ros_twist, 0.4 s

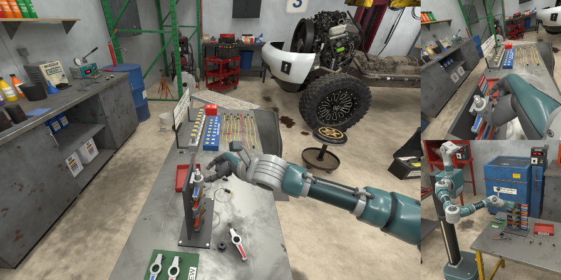R 595 3 1086, 8 76 -64, 100 -10 1, 26, tips 15 18 124, 15 75 126, 7 43 74, -10 41 66, -21 39 59. Base. Camera 143 -3 1510, 84 0 -55, 0 -100 0

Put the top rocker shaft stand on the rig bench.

twist: {linear: {x: -0.001, y: 0.010, z: 0.000}, angular: {x: 0.00, y: 0.00, z: 0.00}}
gripper: {position: 0.026}
thumb: {thumb_x: 0.000, thumb_y: 0.000, thumb_z: 0.000}
index: {index_x: 0.000, index_y: 0.000, index_z: 0.000}
middle: {middle_x: 0.000, middle_y: 0.000, middle_z: 0.000}
ring: {ring_x: 0.000, ring_y: 0.000, ring_z: 0.000}
little: {little_x: 0.000, little_y: 0.000, little_z: 0.000}
cmd_vel: {linear: {x: 0.000, y: 0.000}, angular: {z: 0.000}}
